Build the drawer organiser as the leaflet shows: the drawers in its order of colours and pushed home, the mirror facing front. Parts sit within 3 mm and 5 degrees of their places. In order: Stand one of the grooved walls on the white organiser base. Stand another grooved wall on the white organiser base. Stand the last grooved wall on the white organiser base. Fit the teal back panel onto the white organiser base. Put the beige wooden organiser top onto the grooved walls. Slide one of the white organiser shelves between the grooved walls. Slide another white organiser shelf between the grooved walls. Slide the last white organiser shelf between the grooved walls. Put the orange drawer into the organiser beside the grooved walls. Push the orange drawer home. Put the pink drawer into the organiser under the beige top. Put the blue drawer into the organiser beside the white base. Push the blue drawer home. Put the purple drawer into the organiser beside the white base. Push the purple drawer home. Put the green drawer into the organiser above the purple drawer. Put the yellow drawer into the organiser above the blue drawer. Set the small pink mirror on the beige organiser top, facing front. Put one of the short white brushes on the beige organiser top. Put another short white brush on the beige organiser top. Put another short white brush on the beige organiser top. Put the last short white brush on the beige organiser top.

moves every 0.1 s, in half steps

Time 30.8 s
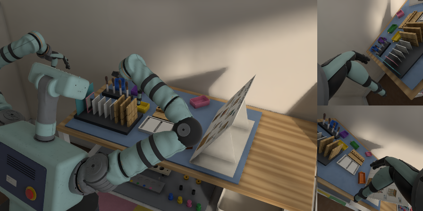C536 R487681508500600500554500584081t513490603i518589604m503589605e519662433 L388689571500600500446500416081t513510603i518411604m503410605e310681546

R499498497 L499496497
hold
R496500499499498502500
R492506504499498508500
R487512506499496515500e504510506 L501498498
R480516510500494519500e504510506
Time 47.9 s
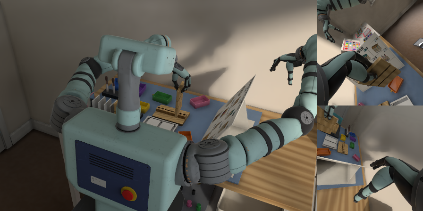C536 R615660516496600508458491590081t513490603i518589604m503590605e600653436 L521682524500600500405500530005t512471605i518453605m503453606e432662528

hold
hold
hold
hold
hold
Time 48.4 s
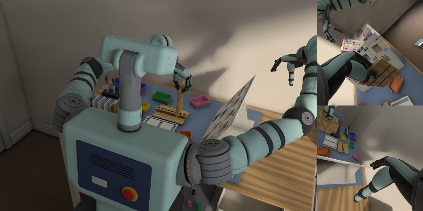C536 R616660516496600508458491590081t513490603i518589604m503590605e600653436 L522682524500600501405500530005t512471605i518453605m503453606e432662528

L495512509
L490530522501504498500
L484554539503506497500
L480574552503506497500
L476586555503508497500
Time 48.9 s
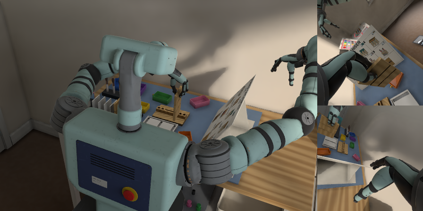C536 R616660516496600508458491590081t513490603i518589604m503590605e600653436 L519695533502600502406501534005t512471605i518453605m503453606e429671528

L477592553503510497500
L482592547503508497500
L485588537503508497500
L490570522505506498500
L494544511
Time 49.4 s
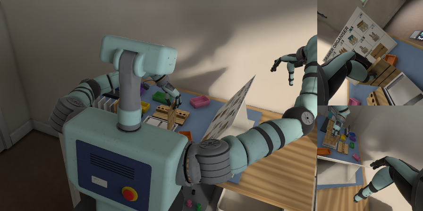C536 R616660516496600508458491590081t513490603i518589604m503590605e600653436 L515719545505600503409503541005t512471605i518453605m503453606e428686525

L494518504503502499500
L496502499t502485495i499508497m501506497
hold
L499496497
hold
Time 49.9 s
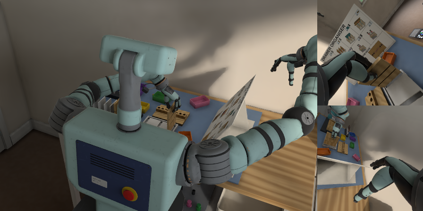C536 R616660516496600508458491590081t513490603i518589604m503590605e600653436 L515722545505600504409503542005t513471605i518453605m504453606e428687524

hold
hold
L499496497
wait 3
L498502499
L499508497504502499500
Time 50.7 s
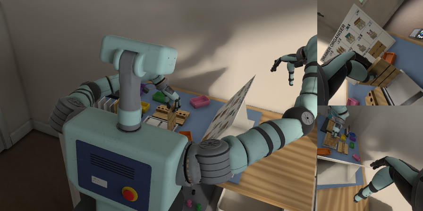C536 R616660516496600508458491590081t513490603i518589604m503590605e600653436 L515723545505600504409503542005t513471605i518453605m504453606e428688524

L499510497505504498500
L497508497505504498500
L496504499
hold
hold
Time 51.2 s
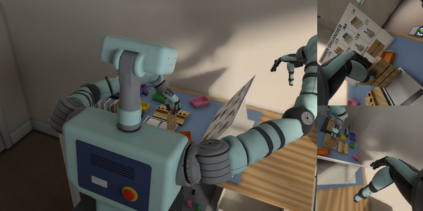C536 R616660516496600508458491590081t513490603i518589604m503590605e600653436 L515725545507599508410503544005t513471605i518453605m504453606e427689523

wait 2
L497498497
L497502497502502501500
L499504497
L499502497497500501500
L498502499495498502500
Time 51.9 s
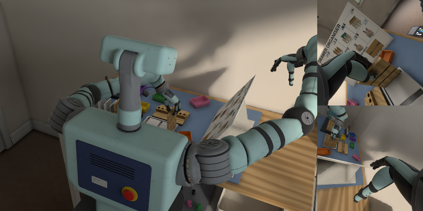C536 R616660516496600508458491590081t513490603i518589604m503590605e600653436 L515727545506600507411502545005t513471605i518453605m504453606e428690523

L499502502495500502500
L501502504493500502500
L501502503495500502500
L499504502
L498504499
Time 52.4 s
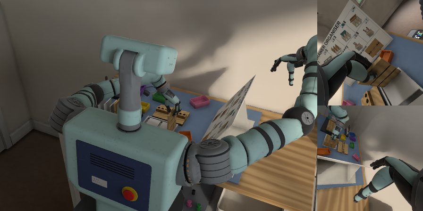C536 R616660516496600508458491590081t513490603i518589604m503590605e600653436 L516729546503600503411502545005t513471605i518453605m504453606e431690523

L497504497
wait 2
L498498499t501489496i499506498m500504498
Lt500496499i500502499m500502499
Lt500501500i500499500m500499500
Lt500501500i500499500m500499500
Lt500502500i500498500m500498500
Lt500502500i500498500m500497500
